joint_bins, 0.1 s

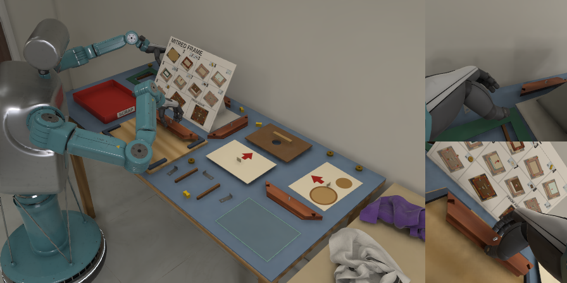R joints 85 27 -58 110 45 -91 45, 591 -67 43, 3 -1 -100, 93 36 3, 34, tips 15 22 124, 21 71 125, 4 72 125. L joints 77 59 -41 76 85 -52 41, 713 382 85, 25 -66 -71, -93 -36 0, 52, tips 15 -13 125, 21 -80 125, 4 -81 126. Torso joints 125. Base. Camera 235 -1469 973, 29 76 -58, 93 -36 0

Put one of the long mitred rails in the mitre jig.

128 127 128 128 127 128 129 52 128 128 128 128 128 128 128 128 128 128 128 128 128 128 128 128 139 128 128 128 128 128 128 128 128 128 128 128 128 128
